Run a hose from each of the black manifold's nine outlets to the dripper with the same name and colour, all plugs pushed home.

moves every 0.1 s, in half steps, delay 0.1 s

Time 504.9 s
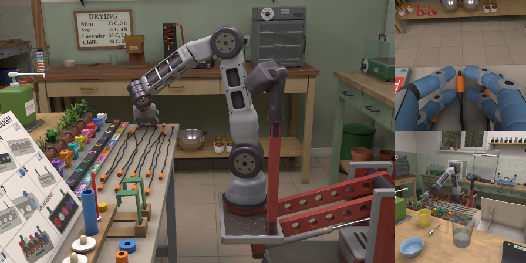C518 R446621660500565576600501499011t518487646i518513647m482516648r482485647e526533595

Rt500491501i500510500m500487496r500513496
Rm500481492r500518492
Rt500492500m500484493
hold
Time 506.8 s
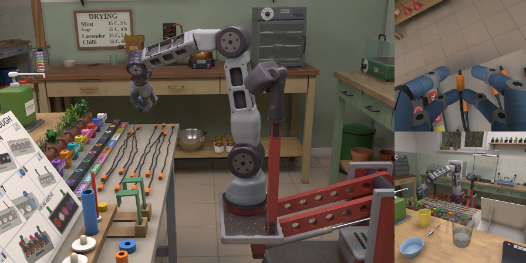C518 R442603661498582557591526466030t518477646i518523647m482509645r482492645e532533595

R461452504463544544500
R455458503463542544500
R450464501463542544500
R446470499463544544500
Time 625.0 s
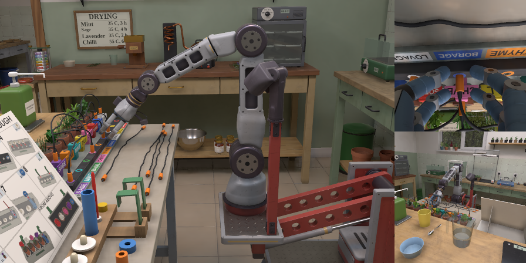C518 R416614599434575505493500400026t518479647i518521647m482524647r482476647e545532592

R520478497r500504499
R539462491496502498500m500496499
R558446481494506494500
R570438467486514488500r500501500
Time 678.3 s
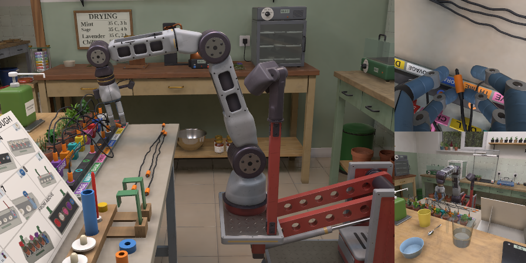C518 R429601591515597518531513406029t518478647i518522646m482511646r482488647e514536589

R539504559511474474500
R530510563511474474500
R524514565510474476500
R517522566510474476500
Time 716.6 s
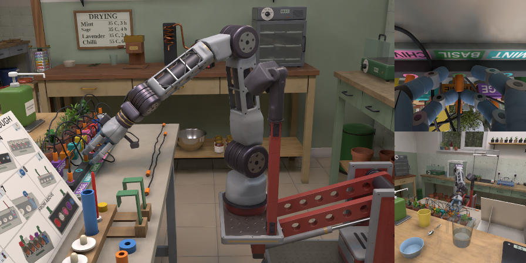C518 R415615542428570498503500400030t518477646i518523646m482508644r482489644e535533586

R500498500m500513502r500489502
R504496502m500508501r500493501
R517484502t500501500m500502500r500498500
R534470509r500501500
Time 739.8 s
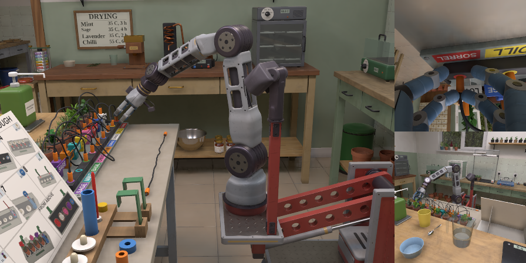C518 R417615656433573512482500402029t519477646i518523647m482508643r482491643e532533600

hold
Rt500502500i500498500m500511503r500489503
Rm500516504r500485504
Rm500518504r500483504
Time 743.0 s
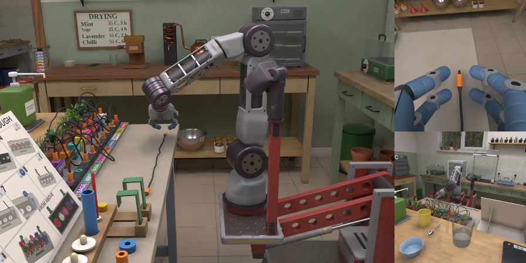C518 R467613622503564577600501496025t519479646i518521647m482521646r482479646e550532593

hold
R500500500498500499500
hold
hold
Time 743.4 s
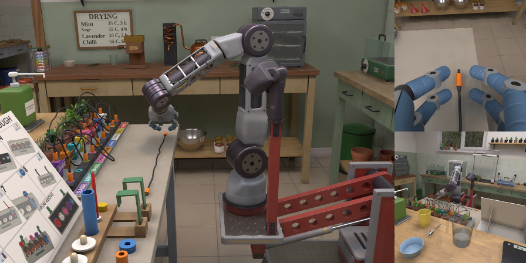C518 R468614622503564577600500496025t519479646i518521647m482521646r482479646e549532593

R499504506t500503500i500496500m500497500r500503500
R498508512t500504500i500495500m500495500r500505500
R499512515t500504500i500495500
R497512514t499500500i500499500m500499500r500501500
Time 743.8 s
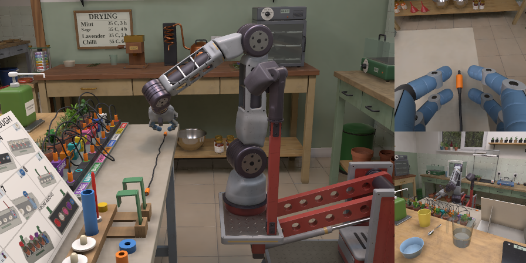C518 R467615623503564576600500496019t519482646i518517647m482518647r482482647e548532593

R498510512t500509497i500486495m500487495r500513495
R497510510t500501500i500498500m500499500r500501500
R500510509t500504499i500493498m500494498r500506498
R499512506t500511496i500484493m500484493r500516493
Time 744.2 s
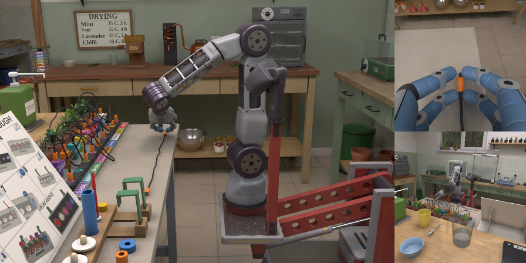C518 R467617626503564576600500496008t518486645i518511645m482512645r482488645e547532592

R500516504t500500501i500500501m500499500r500501500
R500522504t500496502i500507503m500506503r500494503
R502522505500498500500
R501516503t500497501
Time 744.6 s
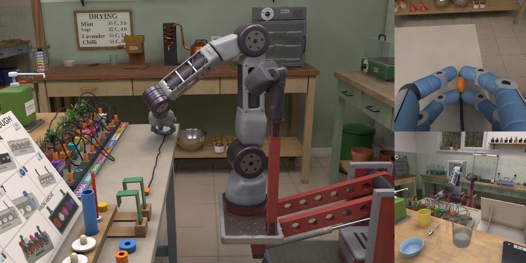C518 R467620627503564576600500496007t518487646i518510646m482511645r482489645e546532592

hold
hold
R500504500t500492500i500509500m500491498r500511497
Rm500480491r500520491
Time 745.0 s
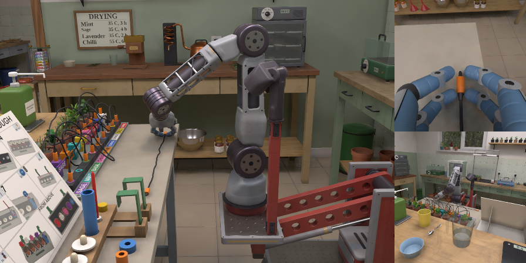C518 R467621627503564577600500497013t518485647i518514647m482513646r482487646e545532592

Rr500518491
Rm500484492
hold
Rm499486493
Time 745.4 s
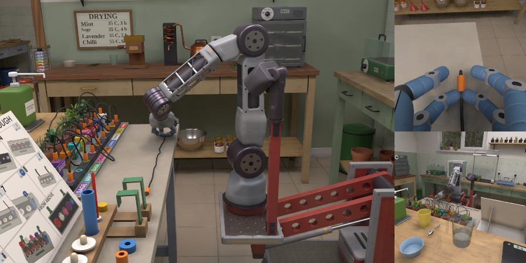C518 R467622627503564577600500497029t518478647i518523647m482510645r482492644e545532592

Rm499486493
Rm499486493
Rm499486494
Rm499486494
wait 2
R496480495
R491456491499502502500
R478430477491508509500
R466418462480516517500
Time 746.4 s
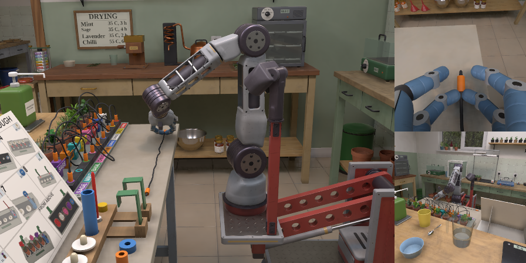C518 R466618626503564576600500496029t518478647i518523647m482510645r482492644e547532592

R452416445467526528500
R445424437459534535500
R437436430454538539500
R433446426453538541500
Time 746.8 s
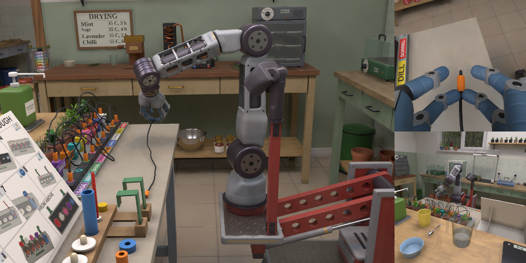C518 R458602616502579561597514478029t518478647i518523647m482510645r482492644e548532592

R429456420453538541500
R428464419453538541500
R424472417452538540500
R421478418452538540500
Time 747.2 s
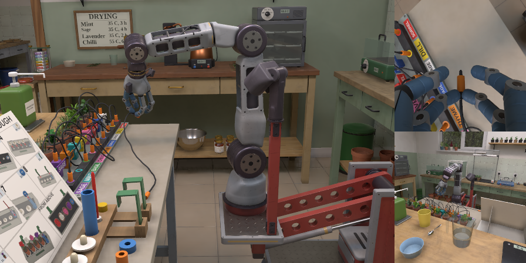C518 R443593599490593535580528447029t518478647i518523647m482510645r482492644e543532592

R418486416452538540500
R416492415452538543500
R412500415452538543500
R408510417451538542500
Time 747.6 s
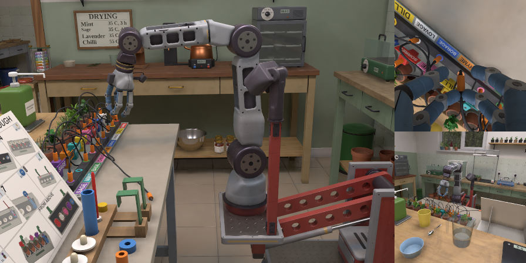C518 R424589580466594506551524417029t518478647i518523647m482510645r482492644e538532591

R406524425454534539500
R410534439459532535500
R425540458467526528500
R447538476474518523500
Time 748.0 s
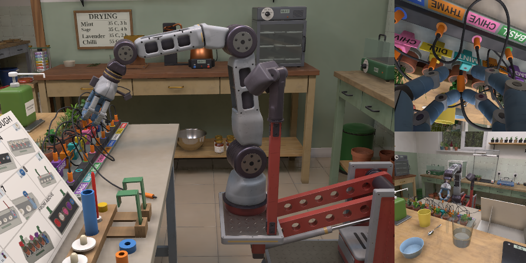C518 R405594565444582490525506403029t518478647i518523647m482510645r482492644e532533589

R473526490486510513500
hold
hold
hold
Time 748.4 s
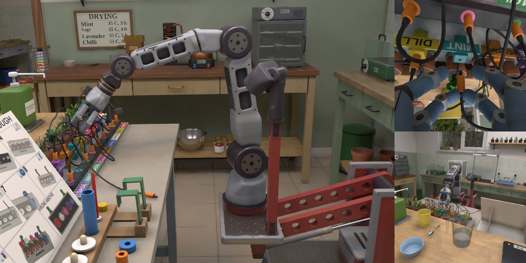C518 R400598563437577488519499402029t518478647i518523647m482510645r482492644e531533589

hold
hold
hold
hold
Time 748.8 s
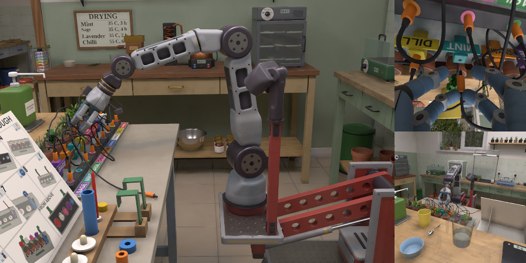C518 R400598563437577487519499402029t518478647i518523647m482510645r482492644e531533589

R497518501498500504500
R495534502499500506500
R497536501
R500524500
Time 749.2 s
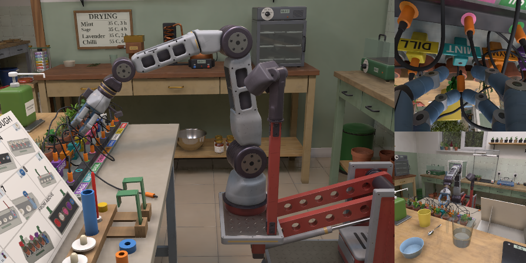C518 R400601563436575487519499402029t518478647i518523647m482510645r482492644e531533589

R500516500
R500516500
R500510500
hold
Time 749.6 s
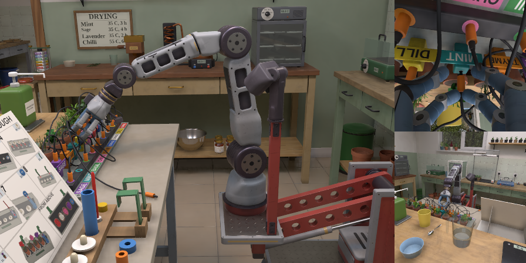C518 R400604563435575487519499402029t518478647i518523647m482510645r482492644e530533589

hold
R497512501
R496518500
R497524501
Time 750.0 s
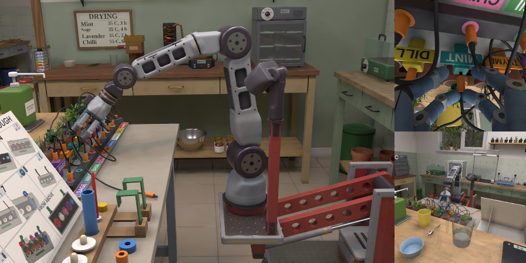C518 R399605563435574487519499402029t518478647i518523647m482510645r482492644e530533589

R498526499
R500532500
R500538500
hold
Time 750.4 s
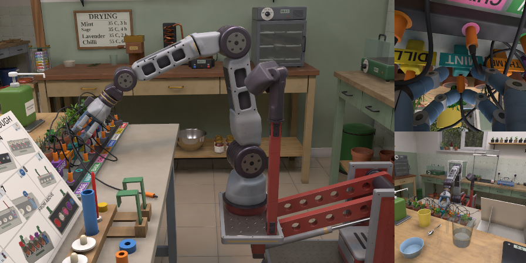C518 R399607563434574487519499402029t518478647i518523647m482509644r482492644e529533589

R497528501500500496500
hold
hold
R497512501
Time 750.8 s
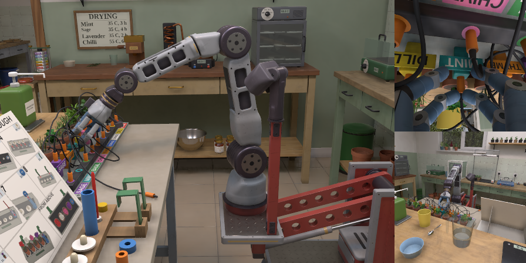C518 R399607563433573486519499402029t518478647i518522647m482510644r482492643e530533589

R497498501
R497494501
hold
hold
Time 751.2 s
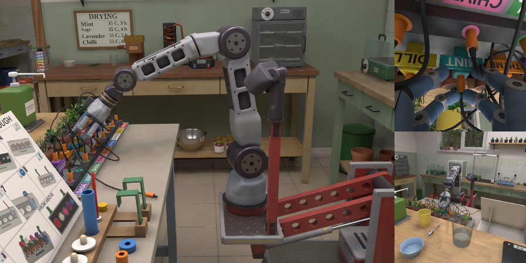C518 R399607563435575487519499402029t518478647i518523647m482510645r482492644e529533589

hold
Rt500478500i500517500m500511499r500489499
Rt500470500i500521502m500515502r500487501
Ri500521501m500518503r500483503
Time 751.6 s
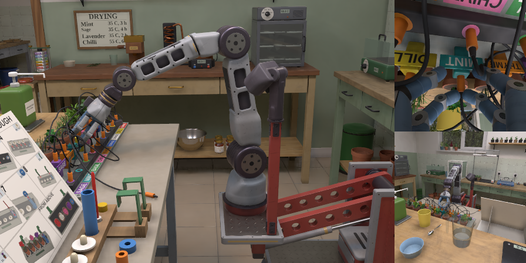C518 R399607563435575487519499402045t518468647i518528647m482512644r482490643e529533589

Ri500520500m500521504r500479505
Ri500514499m500520502r500478504
Rm500519501r500479502
Rm500518499r500482499
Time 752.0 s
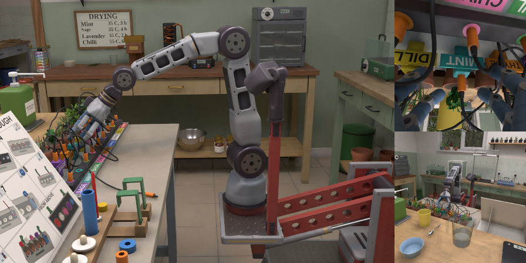C518 R399606563435575487519499402084t518448647i518548647m482539648r482463648e529533589

Ri500505499m500514498r500485498
hold
hold
hold
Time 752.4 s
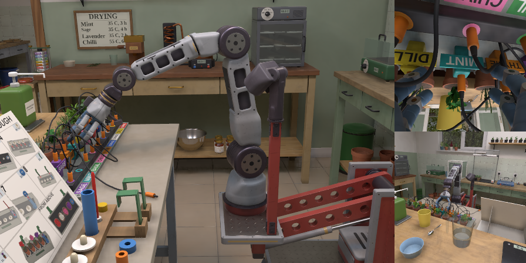C518 R399606563435575487519499402085t518448647i518549647m482551647r482449647e529533589

hold
hold
R515484501t500507500i500497500m500496500r500504500
R536466501t500510500i500493500m500493500r500508500
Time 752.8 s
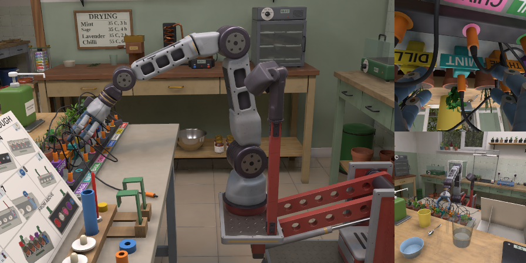C518 R399606563435575487519499402086t518448647i518550647m482552646r482448646e529533589

R561444492498502495500t500513500i500490500m500489500r500511500
R578436480499504486500t500509500i500489500m500489500r500512500
R593436461495510470500i500489500m500488500r500512500
R596446442493514458500t500504500i500488500m500488500r500512500
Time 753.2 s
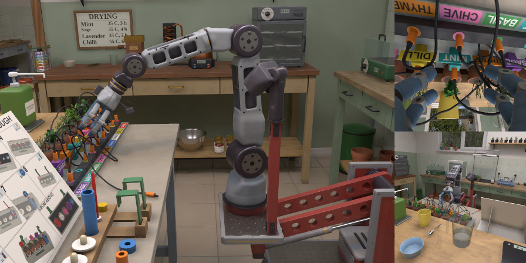C518 R412595561439578487517497401062t518461647i518539647m482541646r482460646e539532591

R595460424492516446500t500506500i500488500m500488500r500512500
R590472412492518439500t500509500i500488500m500488500r500512500
R583488404489520435500t500510500i500493500m500488500r500511500
R578500401490520434500t500511500i500495500m500495500r500505500
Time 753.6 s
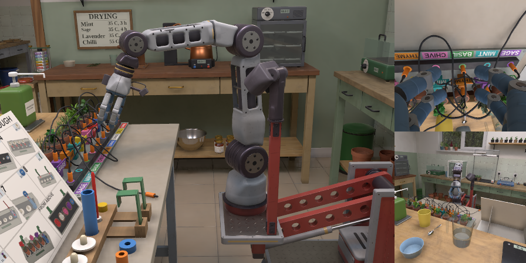C518 R434588543474596488499487401039t518470647i518525647m482525647r482475646e536532589

R571512397490520434500t500505500i500496500m500495500r500504500
R564522396490520434500t500505500
R558532395488520433500t500507498i500489497m500489497r500510497
R554540398488520433500t500521492i500471487m500471487r500529487
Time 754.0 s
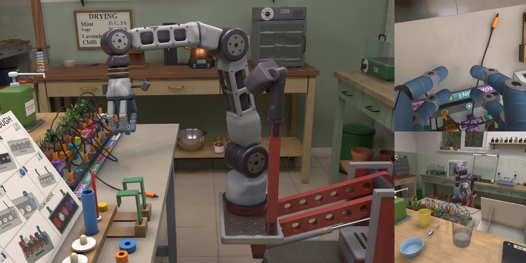C518 R447590525510598484482486403028t518477647i518521647m482521646r482478646e525534582

R549552399488520433500t500501500i500501500m500501500r500500501
R542560404489522435500
R534574414490520438500i500516506
R528580426489518444500r500493502
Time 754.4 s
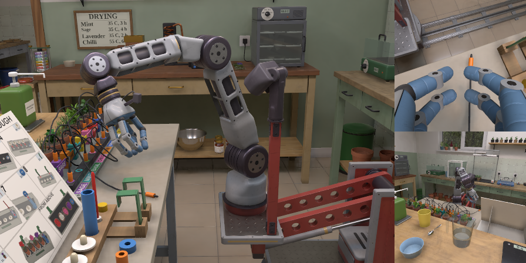C518 R458602504552581472461493408022t518480646i518518646m482518646r482482646e507541570

R515576451490514454500
R505562473493512467500
R500536491496506482500
hold
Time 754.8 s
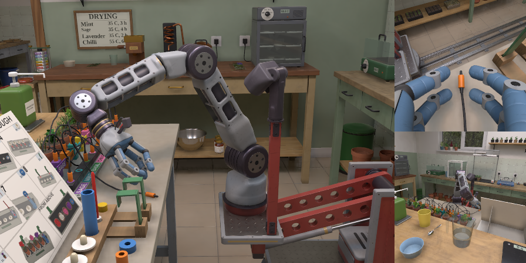C518 R461613497567565464453500412025t518479646i518520646m482520646r482480647e499546565

R500502500
hold
hold
R504504497t500503500i500497500m500498500r500504499
